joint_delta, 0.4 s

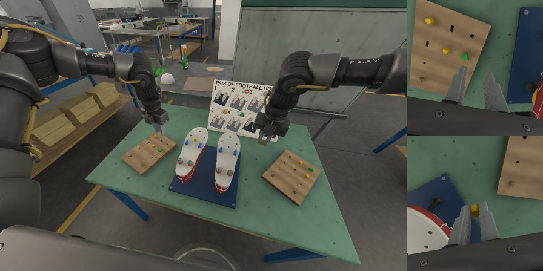R joints 114 19 -114 97 -72 20 6, 543 -166 179, 0 0 -100, -34 -94 0, 14. L joints 117 31 -127 96 -66 21 -49, 558 292 155, 0 0 -100, -34 -94 0, 25. Torso joints 674. Base. Camera 130 13 592, 70 12 -71, 16 -99 0

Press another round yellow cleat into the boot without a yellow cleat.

R534376498474545556492486 L418560505438502441335500 B500500500
